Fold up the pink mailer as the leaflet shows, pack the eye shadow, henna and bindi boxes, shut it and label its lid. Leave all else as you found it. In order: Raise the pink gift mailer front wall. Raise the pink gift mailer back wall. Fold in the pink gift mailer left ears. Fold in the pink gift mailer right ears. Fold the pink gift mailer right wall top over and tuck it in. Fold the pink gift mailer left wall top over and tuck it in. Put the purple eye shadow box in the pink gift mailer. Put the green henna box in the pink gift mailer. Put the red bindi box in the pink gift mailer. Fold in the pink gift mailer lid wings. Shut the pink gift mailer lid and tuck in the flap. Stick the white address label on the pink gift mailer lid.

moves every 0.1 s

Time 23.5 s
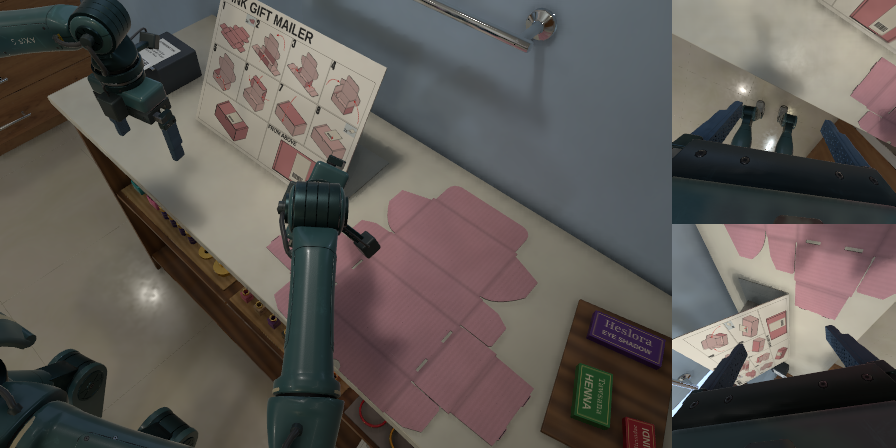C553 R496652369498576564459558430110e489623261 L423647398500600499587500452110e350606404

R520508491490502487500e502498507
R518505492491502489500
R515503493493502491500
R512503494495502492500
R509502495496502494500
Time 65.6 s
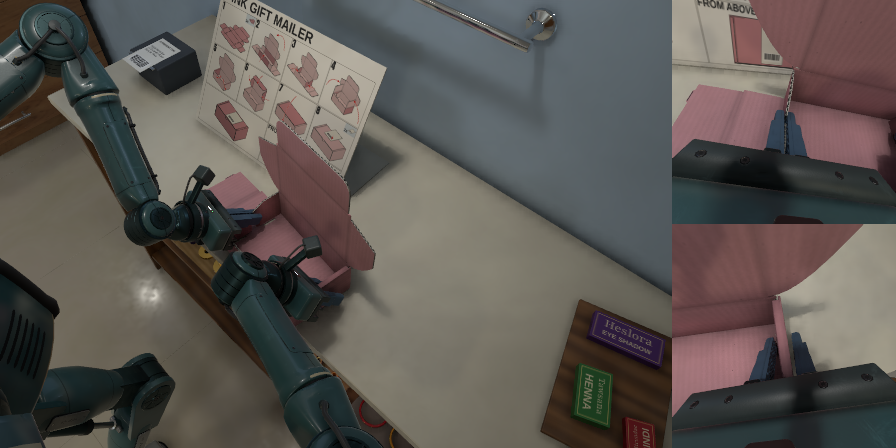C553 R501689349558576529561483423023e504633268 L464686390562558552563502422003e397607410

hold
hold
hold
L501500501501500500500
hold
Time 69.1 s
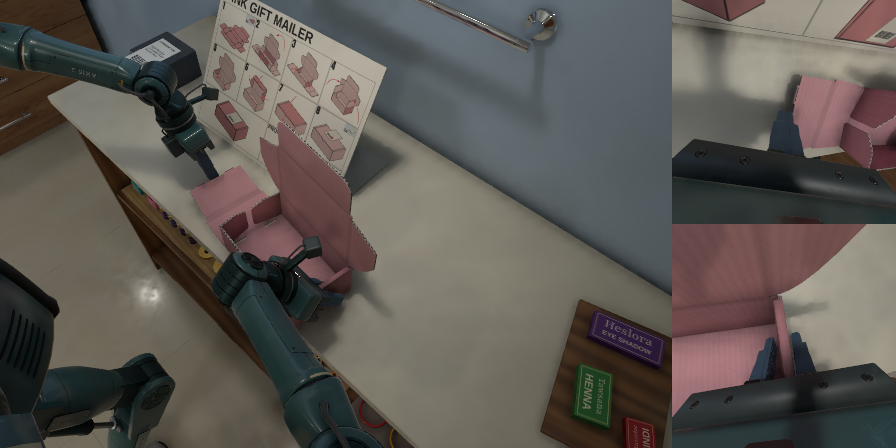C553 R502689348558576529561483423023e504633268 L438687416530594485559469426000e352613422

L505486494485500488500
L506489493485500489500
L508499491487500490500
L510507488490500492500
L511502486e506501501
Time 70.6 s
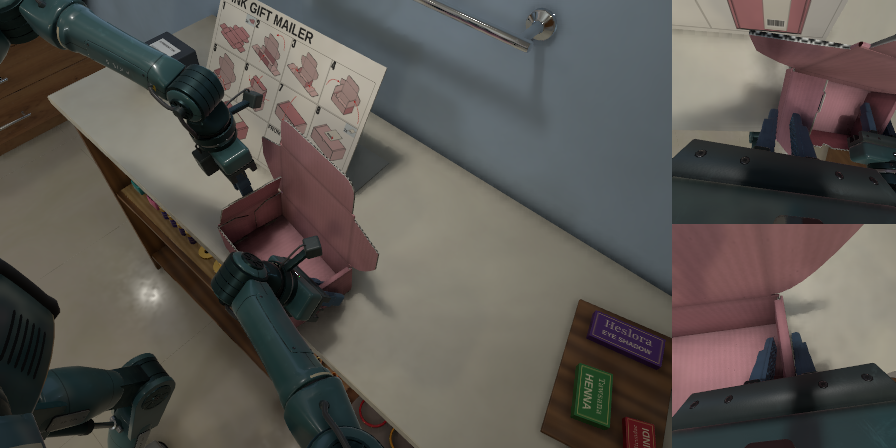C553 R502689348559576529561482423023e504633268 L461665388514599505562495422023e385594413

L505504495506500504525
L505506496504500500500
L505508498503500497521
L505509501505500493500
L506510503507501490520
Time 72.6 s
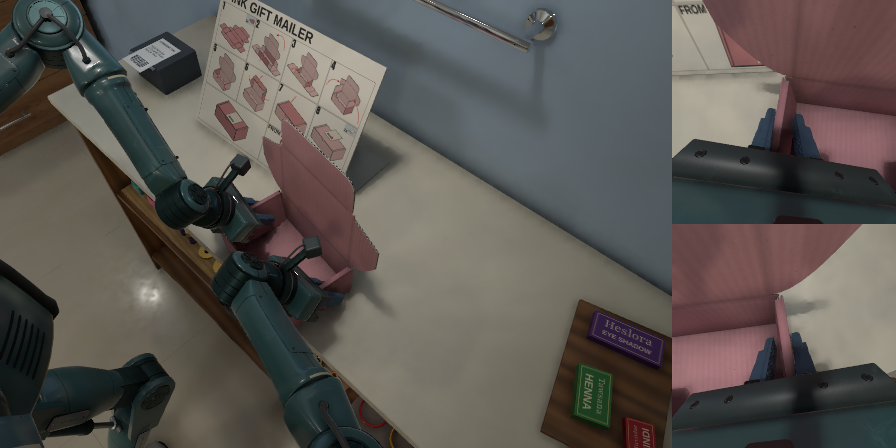C553 R502689349559576529561483422023e504633268 L468685391544575550560517422023e401600406

L496503506499499501490
L497503506500499502490
L498503505501499502500
L499503503
hold
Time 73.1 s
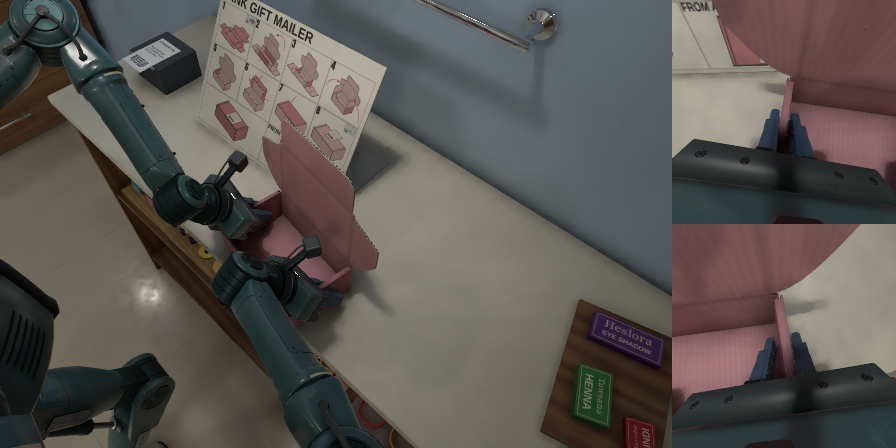C553 R502689349559576529561483423023e504633268 L467685392543575549561516422015e399600408

L499503503501499501497
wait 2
L498507504501499502496
L498512504501499502509
L499516504e507507497
L500516505501499502509e507507497
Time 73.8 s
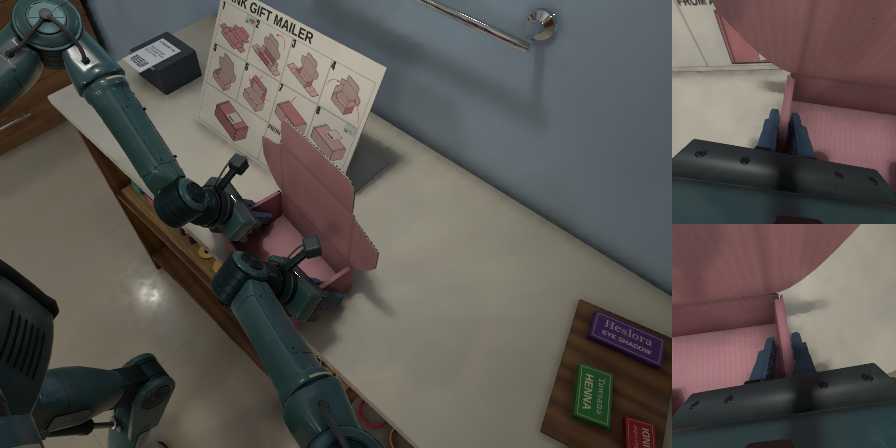C553 R502689349559576529561483422023e504633268 L467687392544575549561516422016e400601407

L500514505e505506498
L500513505500499501509
L501514505
L502513505
L502512505502500500500
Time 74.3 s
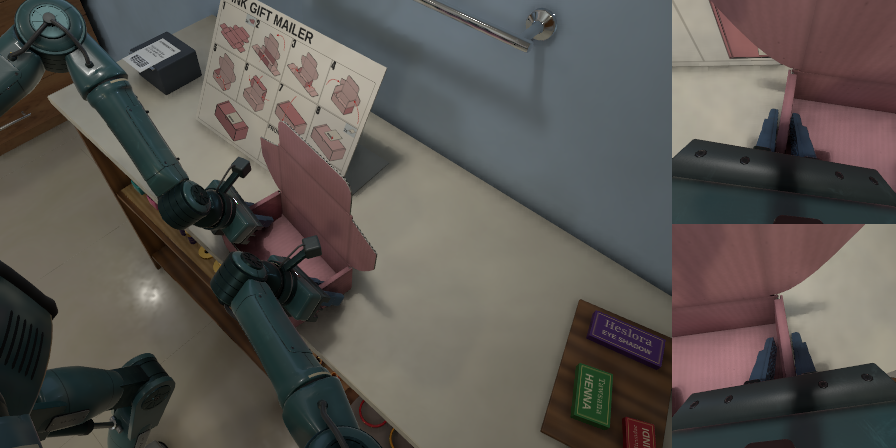C553 R502689349559576529561482422023e504633268 L467689392542577549561516422018e401602407

L502512506502500500510
L502512506502500499506
hold
hold
L502511506
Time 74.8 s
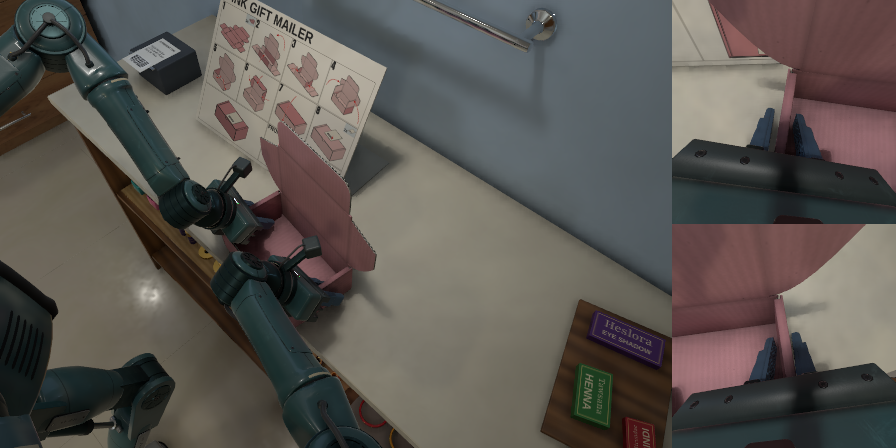C553 R502689349559576529561482422023e504633268 L467690393541577548561516422028e401602407

L501507505
L501503504
L501502503
hold
hold
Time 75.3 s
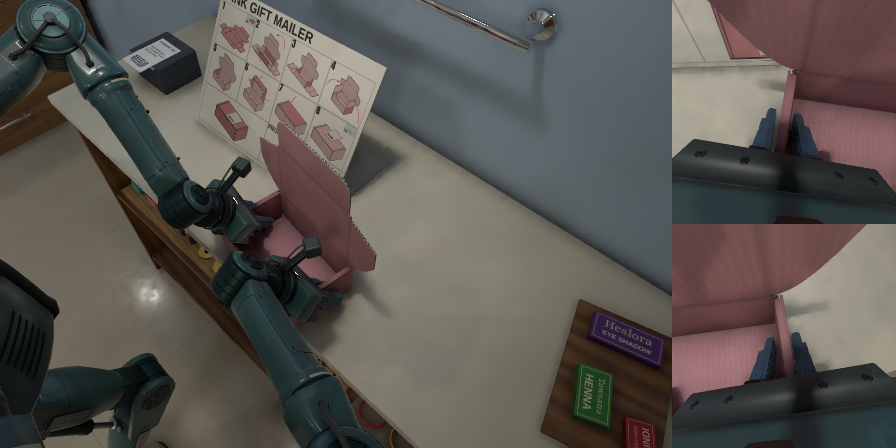C553 R501689349559576529561483422023e504633268 L467689393542576549561517422024e401602407

hold
R500493502500500500503 L502494500501500499503
R499481503500500501500 L503483497500500500500
R499470501502501507500 L501471497493500500500
R498467495502501515500 L496467498485499502500
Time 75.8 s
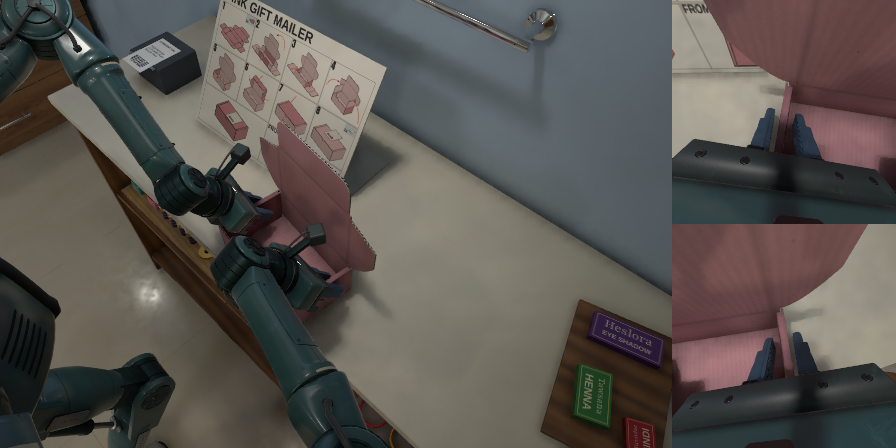C553 R501680349552580529561488422026e504630267 L467680392541580544561512422027e398597408

R496468495500501519500 L494468498482498505500
R492473494498501518500 L495471496483499506500
R483475488498501511500 L497470497489500504500
R475477481499500504500 L499470499
R478483482 L500481499
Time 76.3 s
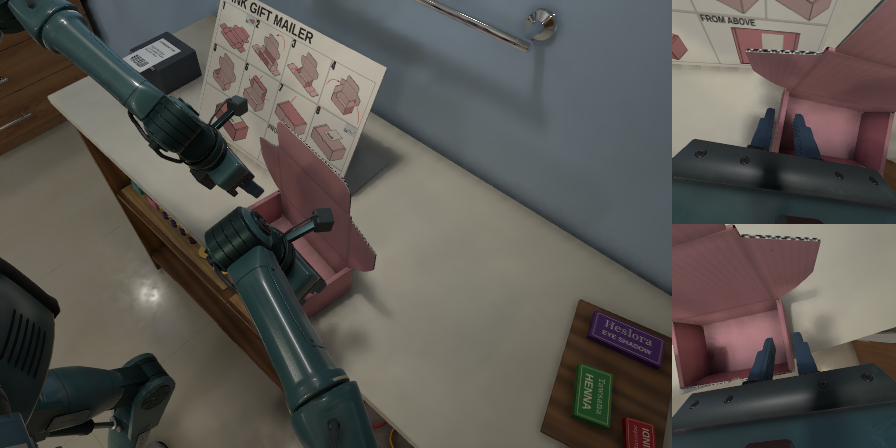C553 R492666342535590528562500421026e506622261 L465664390535590527562499421027e385589411

R484489487 L500493500
R492495493 L501500501
R497498498
hold
hold
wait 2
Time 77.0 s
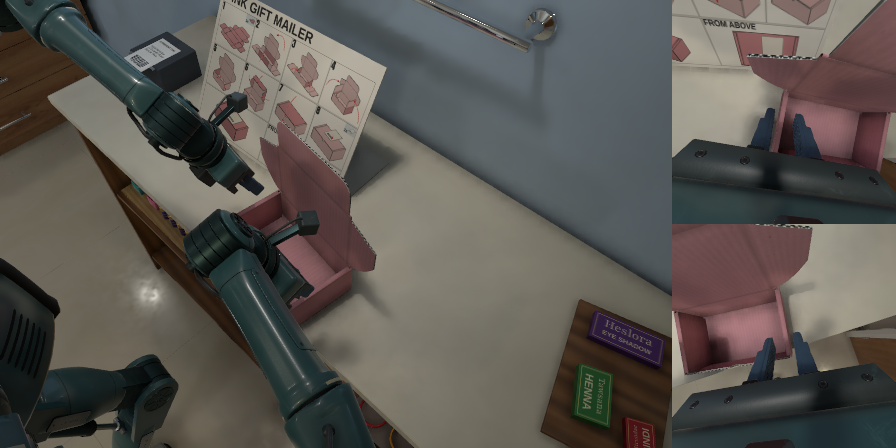C553 R489663339535590527562500421026e506620260 L465664391535590527562500421027e385588411

B500500503
B501497512
B502494526
B504491539
B505489550
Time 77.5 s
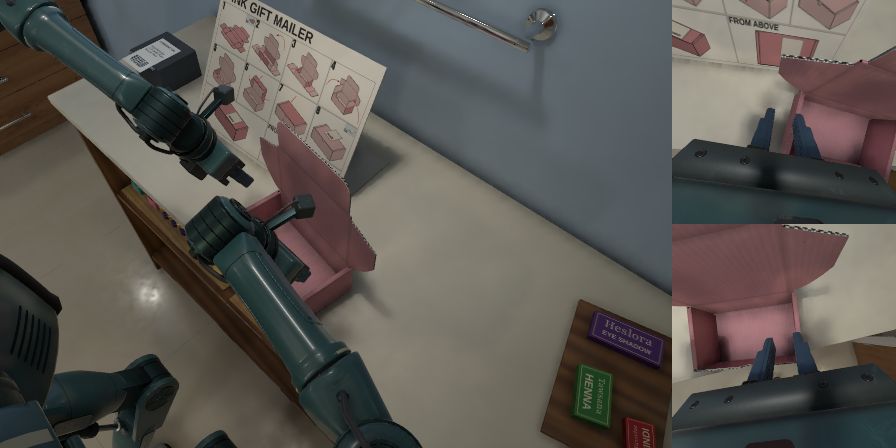C553 R487663348532590530569500427026e511620268 L458664396532590530569500427027e379588410

B506487558
B507485566
B507484572
B507484574
B508484574
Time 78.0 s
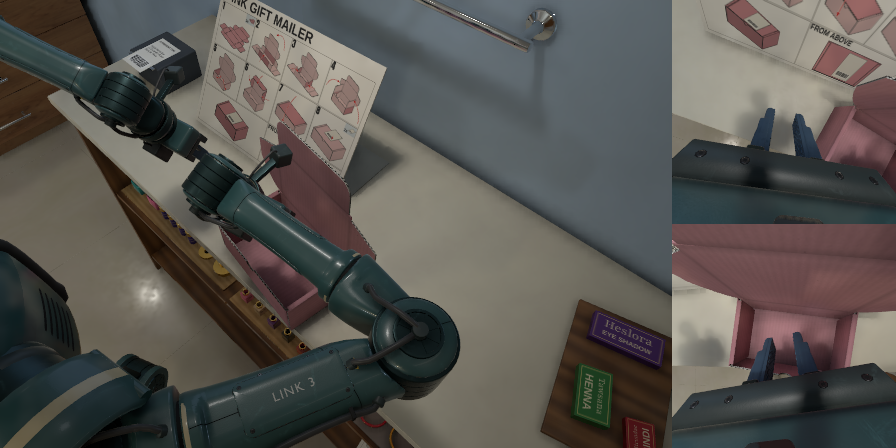C553 R477664369523590538585500448026e521620297 L437664408523590537585499448027e357588401

B508484571
B507485567
B505487559
B504489549
B504491539
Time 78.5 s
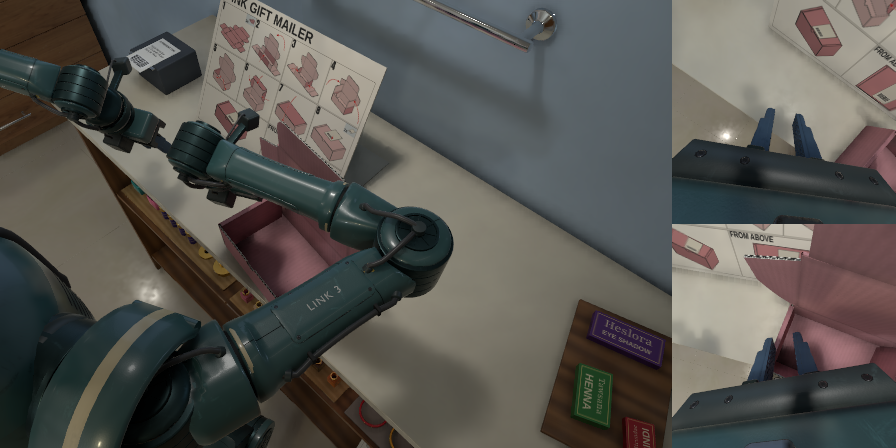C553 R465663385514590542595500469026e523620326 L416664414514590542595499468027e339588388

B503494527
B501497514
hold
hold
hold
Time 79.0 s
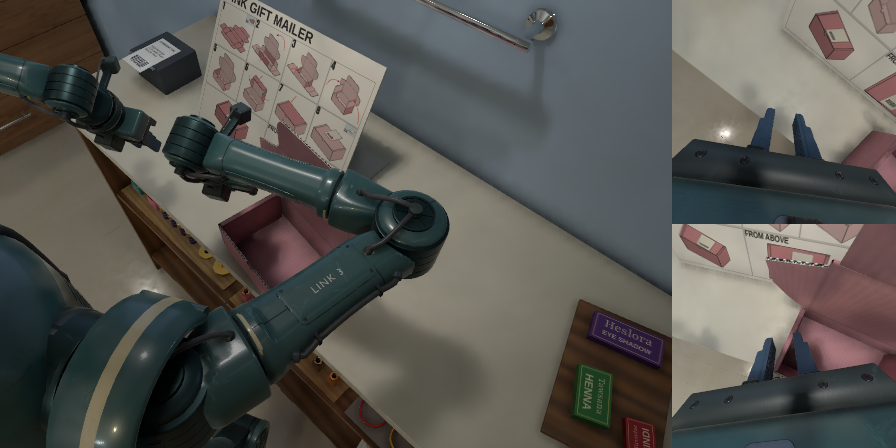C553 R462664387512590542596500472026e523620333 L413664415513590542596500472027e336588385

hold
hold
R511499485498503501500
R523498470495506503500
R534496457493509504500
R541496450491511505500
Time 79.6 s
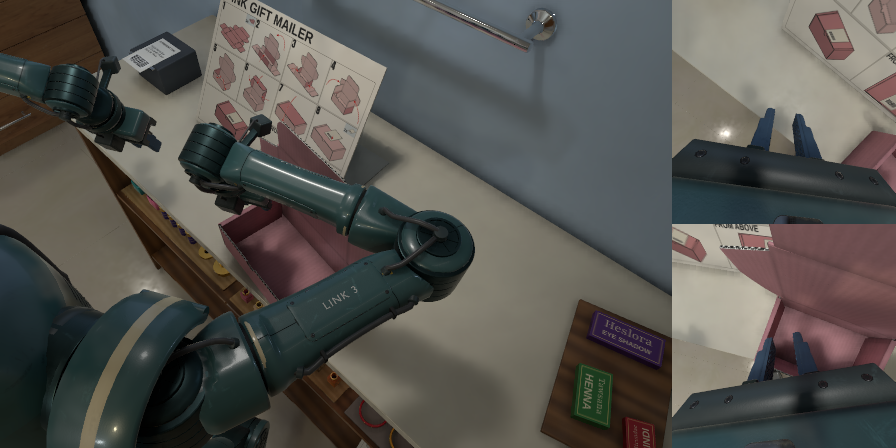C553 R471662376512593536593502464026e530620322 L413664415513590542596500472027e336588385

R546496447491513505500
R549496448491514504500
R551496451491515504500
R553497454492516503540
R556497457493516502500
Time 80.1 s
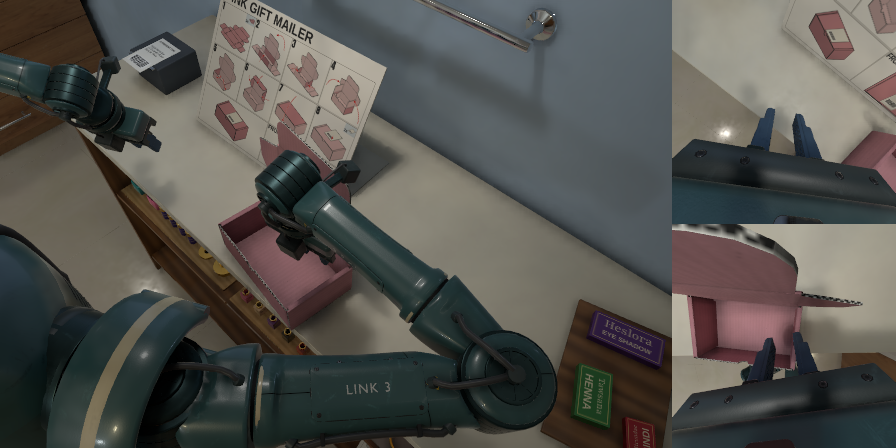C553 R498660349512598518580501441026e540617283 L413664415513590542596499472027e336588385

R559497460494517502500
R561498464495519501500
R563498469495520499500
R565498475496521497500e491499472
R568499480497522496500e493501483
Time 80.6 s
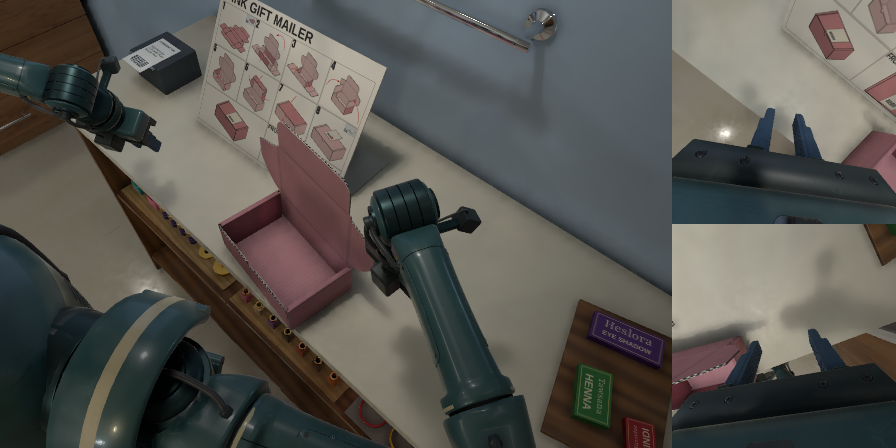C553 R531659330515599505554496416066e535614255 L413664415513590542596499472027e336588385

R570499486499523495500e497500493
R571500492499524493500e502500504
R573501498500525491500
R573502503501525490500
R572502505502525489500
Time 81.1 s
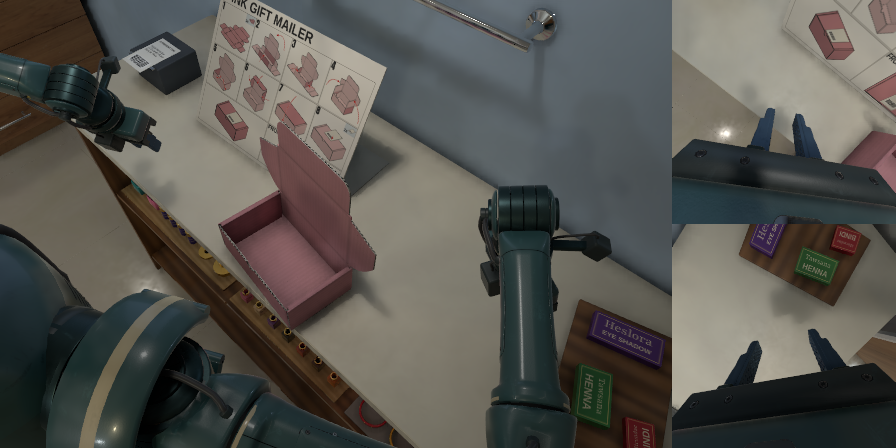C553 R570659326526596495511492401066e536615258 L413664415513590542596500472027e336588385

R572503506502525489500
R570507506501524489500
R568510506501523489500
R560514506501520490500
R551516506501516492500
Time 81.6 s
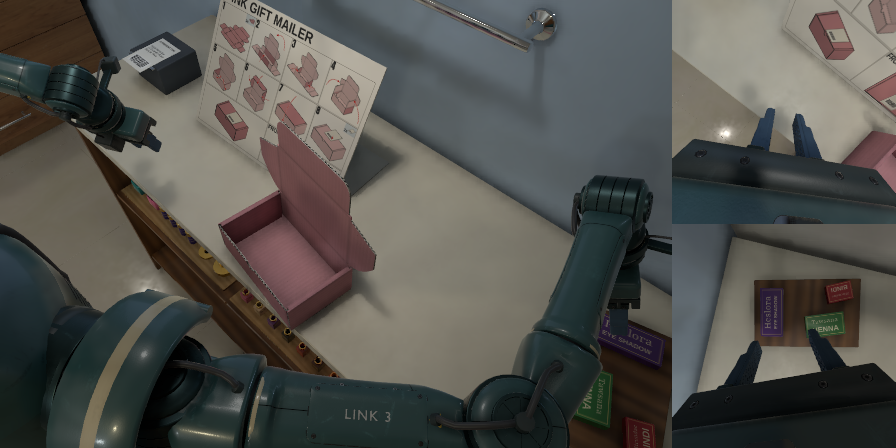C553 R606663328537591483466496406066e540618279 L413664415513590542596500472027e336588385

R543519504501513493500
R530524503501509494500
R518524503500505496500
R508514502
hold
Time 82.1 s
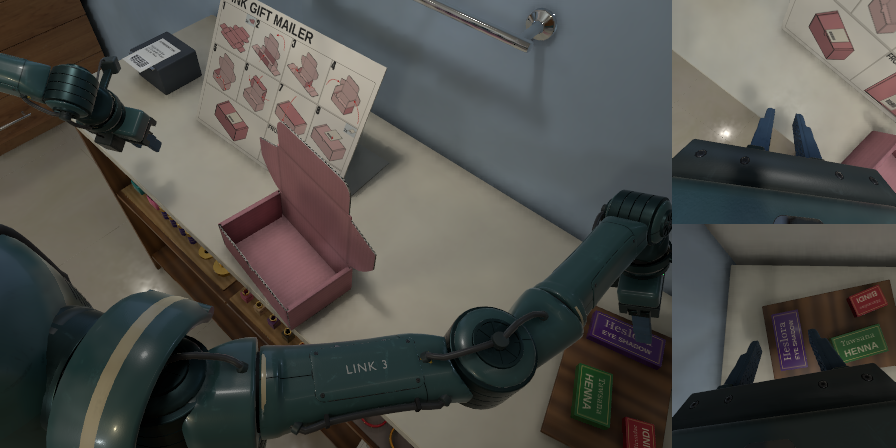C553 R621674329541589478452500412066e539622295 L413664415513590542596500472027e336588385

R500501501500500499500
hold
hold
hold
R500508499500501500500
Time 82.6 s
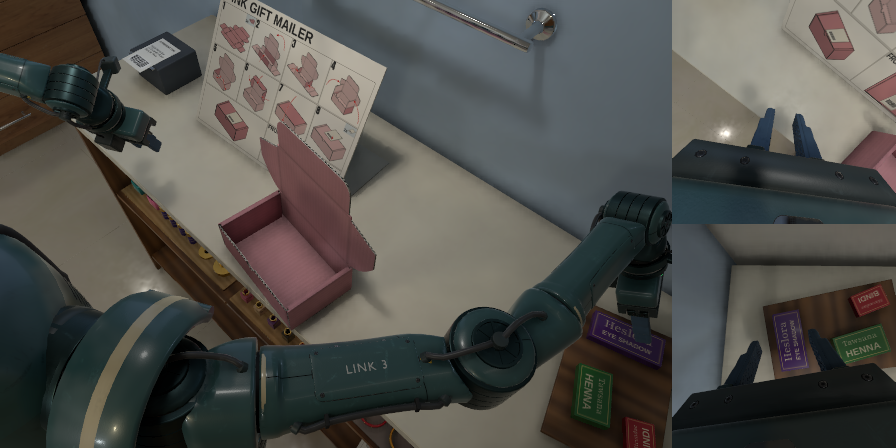C553 R621674329541588477452500412066e539622295 L413664415513590542596500472027e336588385

R500518498
R499527498500501500500
R499531498
R500526499
R500518499
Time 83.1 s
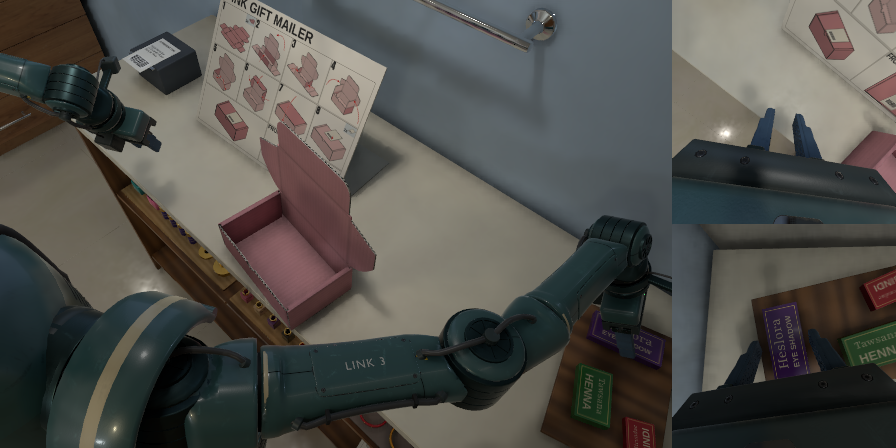C553 R621687328541588477451500413066e538627297 L413664415513590542596500472027e336588385

R499509500
R500503500
hold
R500500500500501500495
hold
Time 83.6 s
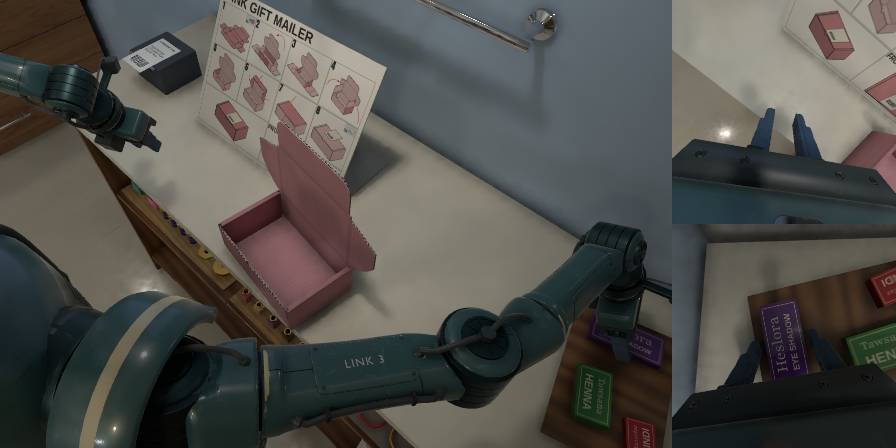C553 R620690328541588477450500413062e538628298 L413664415513590542596500472027e336588385

R500500500500500500495
hold
R500500500500500500495
hold
R500500500500500500495
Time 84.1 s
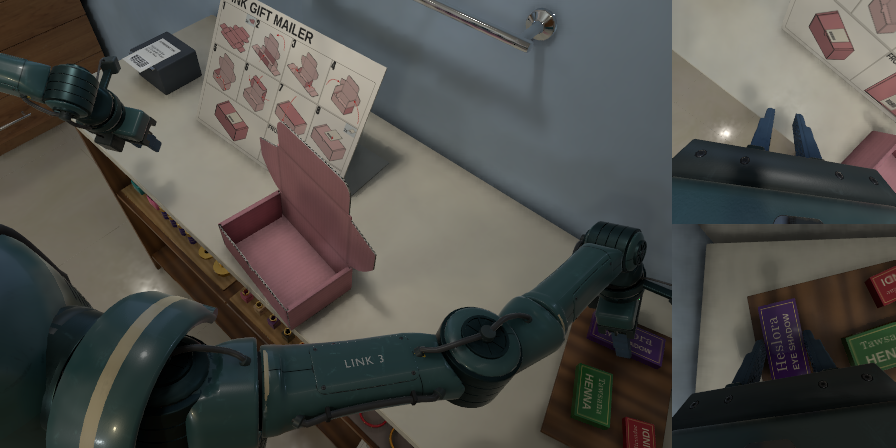C553 R620690328541588476450500413052e538628298 L413664415513590542596500472027e336588385

hold
R500500500500500500495
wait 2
R500492500500500500504
R500483500
R500472499
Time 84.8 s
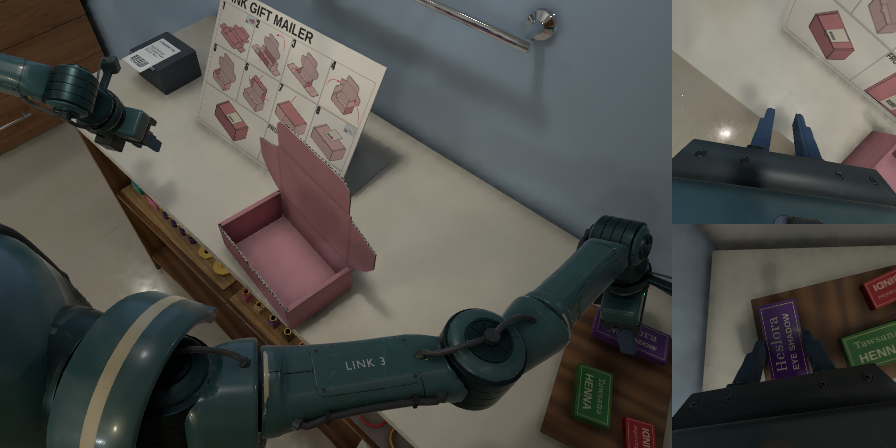C553 R620685328541588477450500413051e539627297 L413664415513590542596500472027e336588385

R498464500500499501500
R487456500499494502500
R474453499498488503500
R463461497497482504500
R453473497497477506500
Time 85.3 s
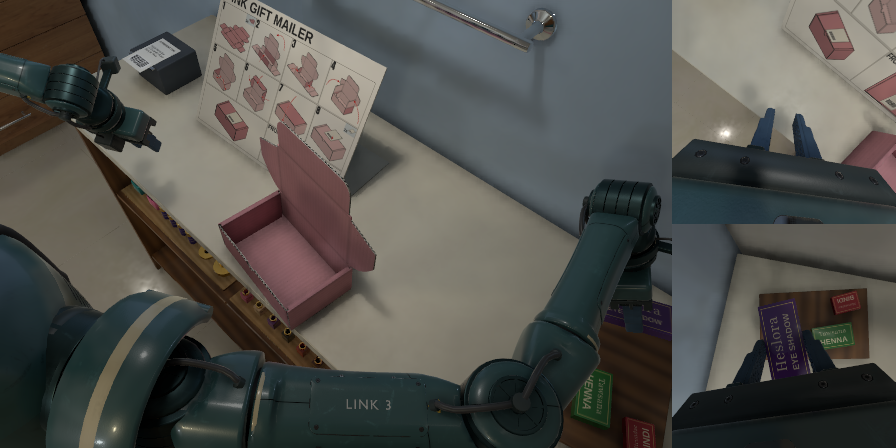C553 R608663328541589483470496405051e540619281 L413664415513590542596500472027e336588385

R445483497496472508500
R439489497495468509500
R437493497494466509500
R438496497494465510500e492496469
R439498497494465510500e491500474
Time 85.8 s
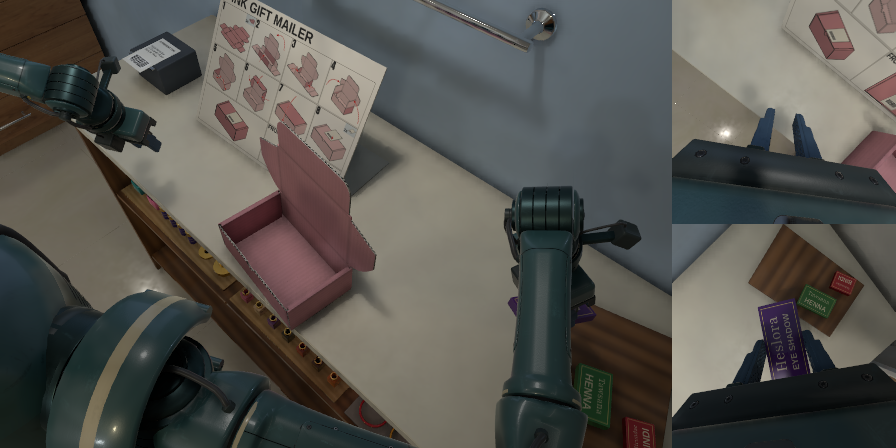C553 R575658326533594498532486406051e536614258 L413664415513590542596500472027e336588385

R439499498494465510500e492500479
R439501498495465510500e492498482
R438502499495464509500e493498484
R437502501496464509500e496501491
R435502503497464509500
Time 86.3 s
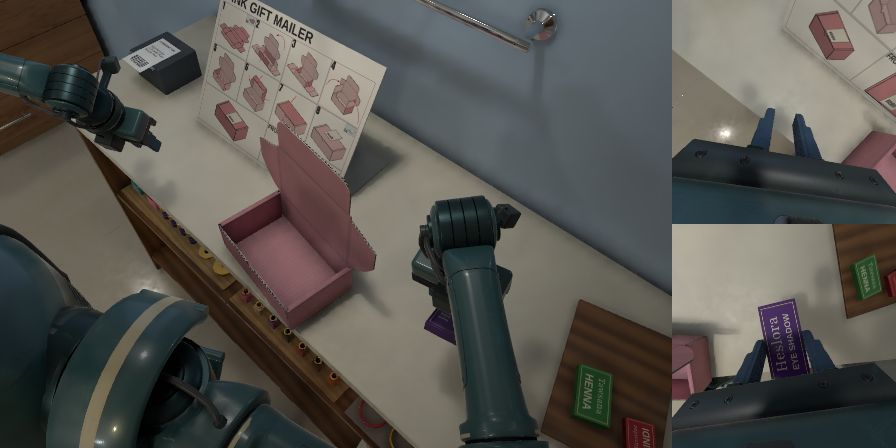C553 R542658326516598506585489449051e532614249 L413664415513590542596500472027e336588385

R433503506498464508500
R431504510499464508500
R431505517502465507500
R433506525505467507500
R438507534508470507500
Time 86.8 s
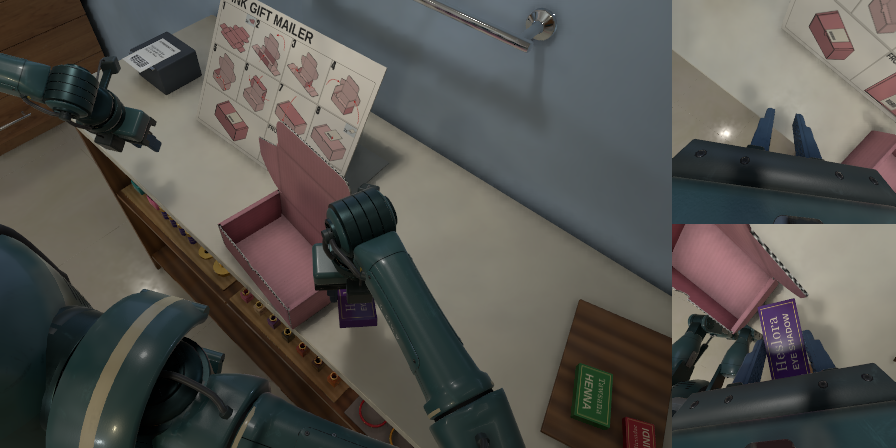C553 R509660333500599513600499504051e536614257 L413664415513590542596500472027e336588385

R445510544512473506500
R452515551515477506500
R457521554516480506500
R464531550515483506500
R471545540513486505500e500516533
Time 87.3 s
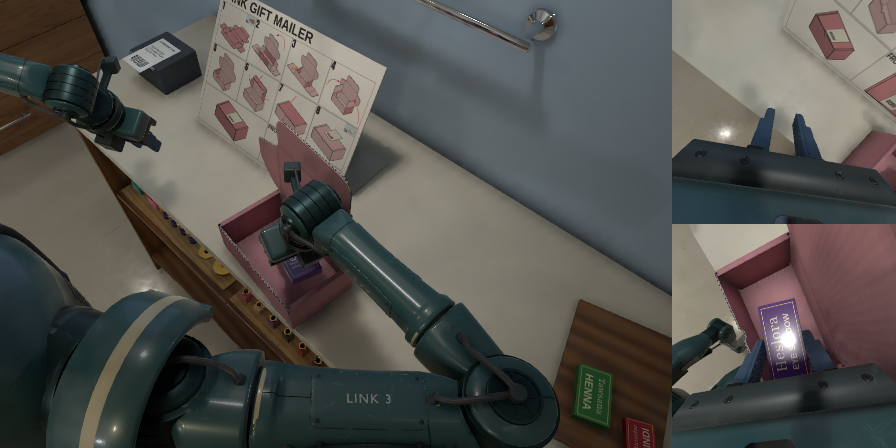C553 R483673361480591535588502547051e540620281 L413664415513590542596500472027e336588385

R480549527509490503500e499516524
R489543515505495502500e498515516
R495531506e499510508
R498520501
R499511500501500500511
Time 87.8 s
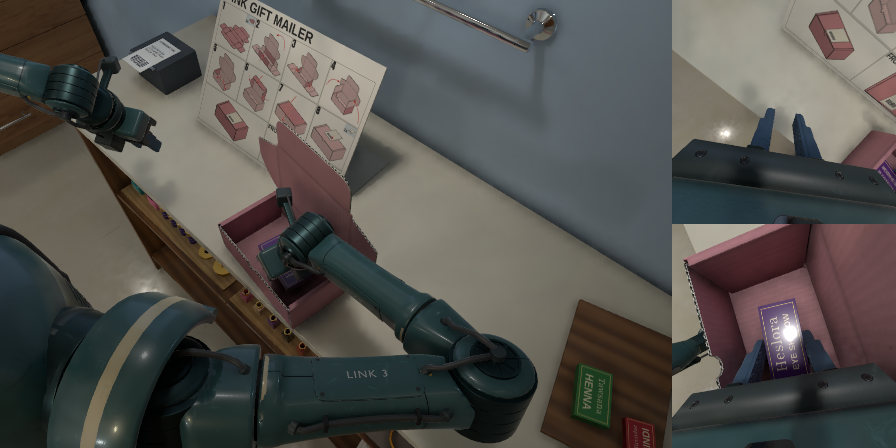C553 R479690367475588540585500553051e540626289 L413664415513590542596500472027e336588385

R500505500
hold
R500500500
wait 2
R500480500
R500460500
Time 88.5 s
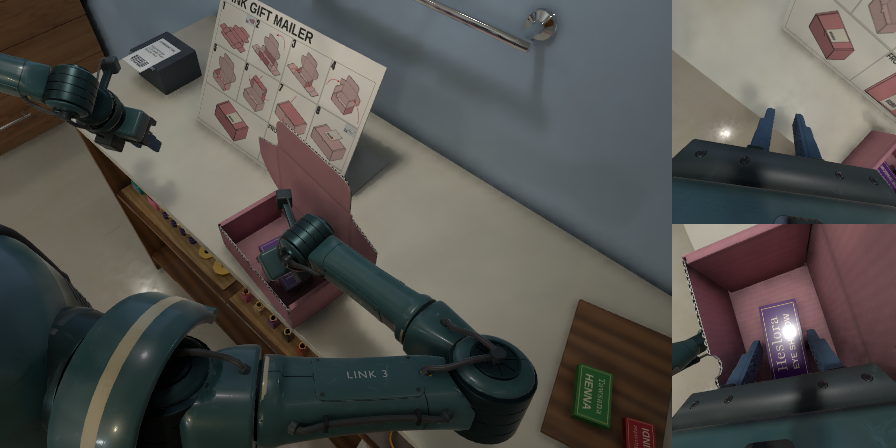C553 R479688367475588540585500553062e540626289 L413664415513590542596500472027e336588385

R501452500
R503456497498501500500
R518467477493509498500
R534479457487519497500
R543486449485524497500
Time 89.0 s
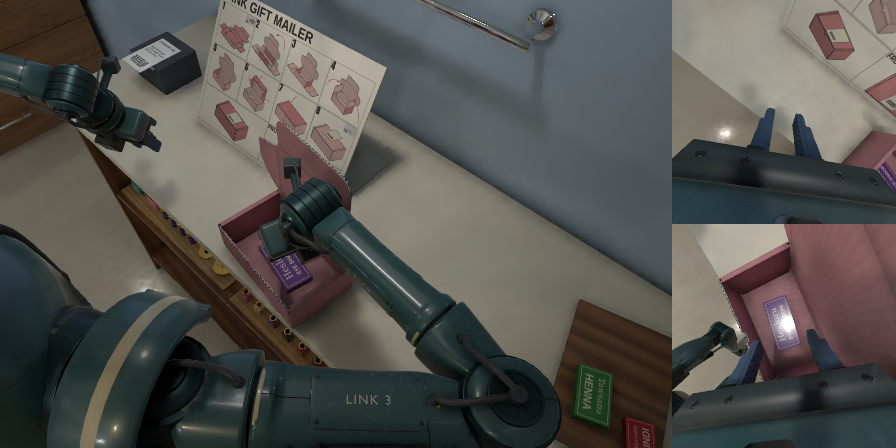C553 R487668357483592534591502540062e540618278 L413664415513590542596500472027e336588385

R546488449485526497500
R549489452486527497500
R552490455487529497537
R555491458489532498500
R558492461491534498500e484500464
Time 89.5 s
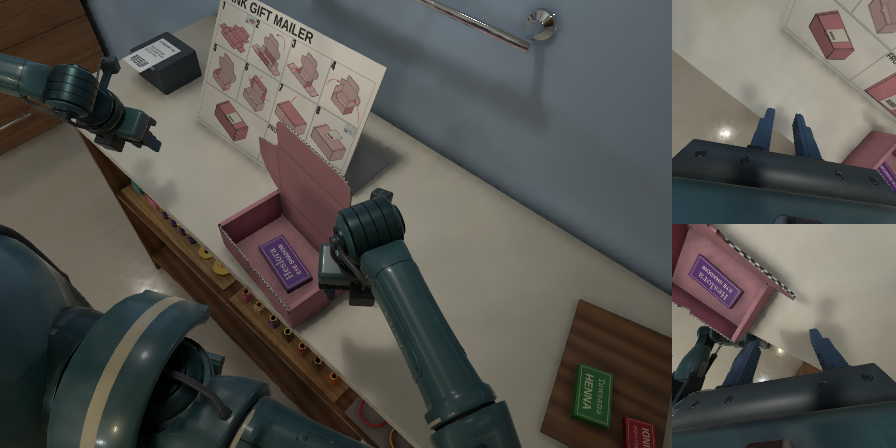C553 R513661332500599515599502488074e534614252 L413664415513590542596499472027e336588385

R559495466492534497500
R559497471494535497500
R559498476497536497500
R559498481499536496500
R558500485500536496500
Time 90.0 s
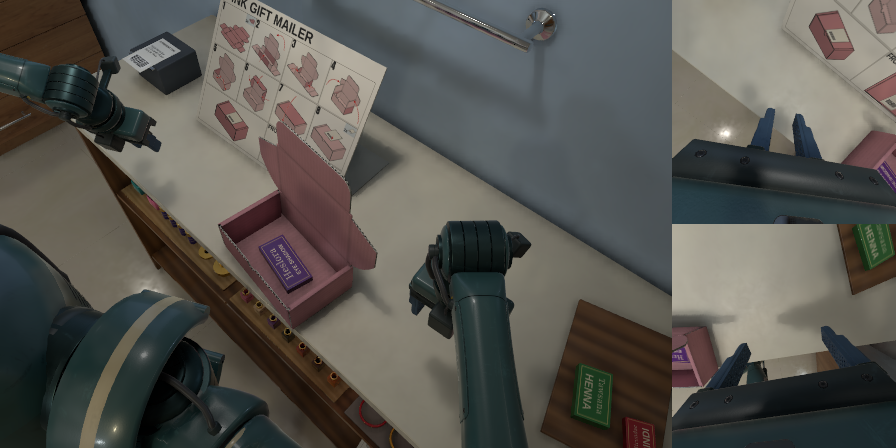C553 R545658317510599504571496429099e528613242 L413664415513590542596500472027e336588385

R557502488501536495500e503500505
R557504490502536495500e505504507
R557505491502536495500
R559507491502536494500
R559512490503535494500
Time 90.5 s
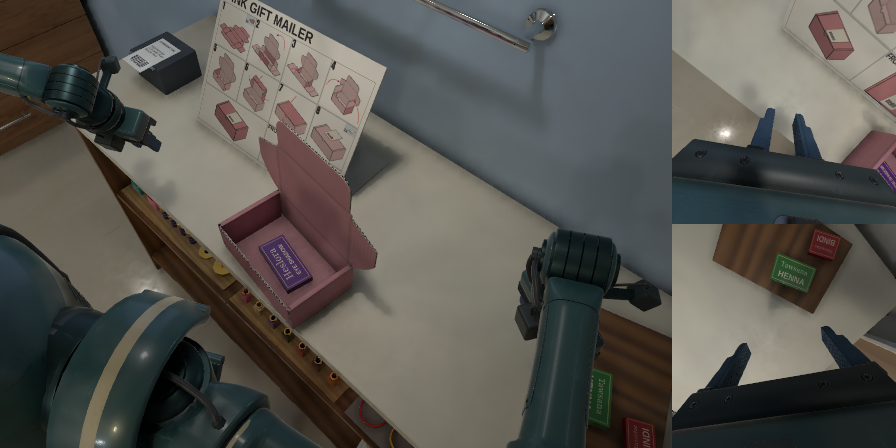C553 R575660311518598497510495401099e531613247 L413664415513590542596500472027e336588385

R560519490503534495500
R557526490502531495500
R540530493501522496500
R521529496500511497500
R509518498
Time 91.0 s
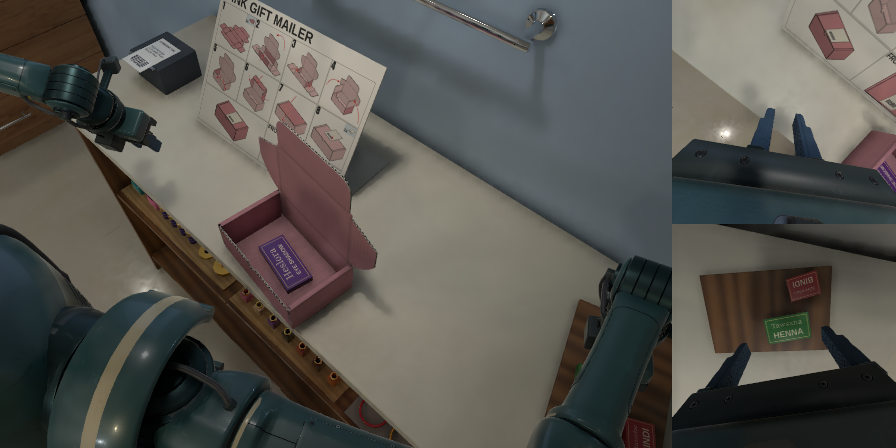C553 R598672307521597492465500406099e536615258 L413664415513590542596500472027e336588385

R503506499500501498500
hold
hold
R500509498500500500500
R500519497
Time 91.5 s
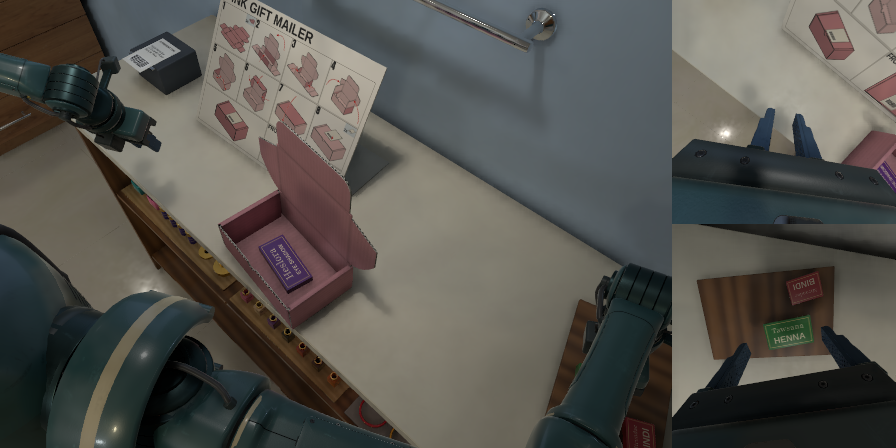C553 R600676307523597491463500407099e536615258 L413664415513590542596500472027e336588385

R500527496500501500500
R500530497
R499526499
R499519500
R500509499
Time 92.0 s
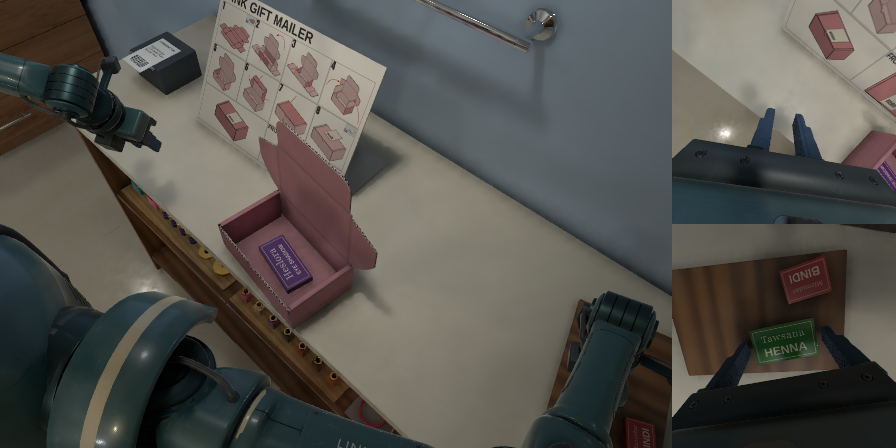C553 R599690306523597491462500407099e537615260 L413664415513590542596500472027e336588385

hold
hold
R500500500500500500495
hold
R500500500500500500495
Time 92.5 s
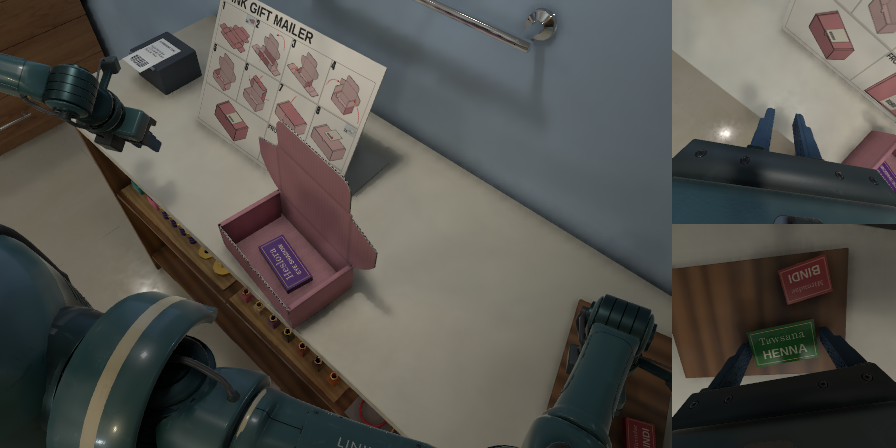C553 R600690305523597491462500407094e537615260 L413664415513590542596500472027e336588385

hold
R500500500500500500495
hold
R500500500500500500495
hold
R500500500500500500495
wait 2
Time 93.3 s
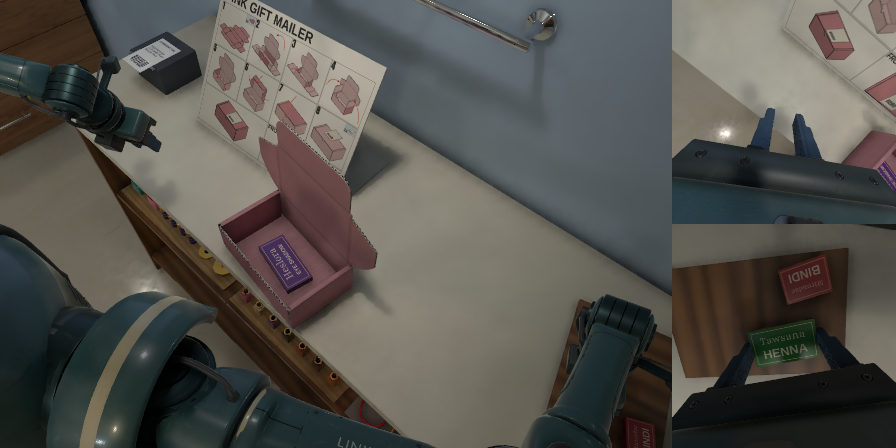C553 R600690305523597491462500407084e537615260 L413664415513590542596500472027e336588385

R496484501500499501504
R489468503500497501500
R472460505500493502500e493496479
R456462508500489504500e489498474
R445471511500485505500
